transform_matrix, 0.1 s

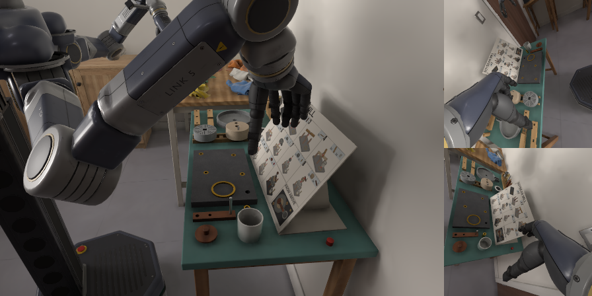R 439 -511 1093, 0 1 -100, 82 57 1, 96, tips 15 -12 123, 21 106 124, 4 106 125, -13 107 122, -28 104 102. L 439 204 1095, 0 0 -100, -26 97 0, 63, tips 15 6 125, 15 -100 126, 6 -44 74, -10 -40 66, -21 -39 60. Base. Camera 206 -849 1301, 34 79 -51, 92 -40 -1
right matrix: -0.575 0.818 0.004 0.439 0.818 0.575 0.007 -0.511 0.003 0.008 -1.000 1.093; gripper: 0.096; thumb: 0.015 -0.012 0.123; index: 0.021 0.106 0.124; middle: 0.004 0.106 0.125; ring: -0.013 0.107 0.122; little: -0.028 0.104 0.102
left matrix: -0.966 -0.257 0.001 0.439 -0.257 0.966 0.004 0.204 -0.002 0.004 -1.000 1.095; gripper: 0.063; thumb: 0.015 0.006 0.125; index: 0.015 -0.100 0.126; middle: 0.006 -0.044 0.074; ring: -0.010 -0.040 0.066; little: -0.021 -0.039 0.060
base: 0.000 0.000 0.000

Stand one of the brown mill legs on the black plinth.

right matrix: -0.575 0.818 0.003 0.440 0.818 0.575 0.005 -0.509 0.002 0.006 -1.000 1.094
left matrix: -0.966 -0.257 -0.001 0.441 -0.257 0.966 0.002 0.206 0.000 0.002 -1.000 1.094; index: 0.016 -0.099 0.126
base: 0.007 0.020 -0.062
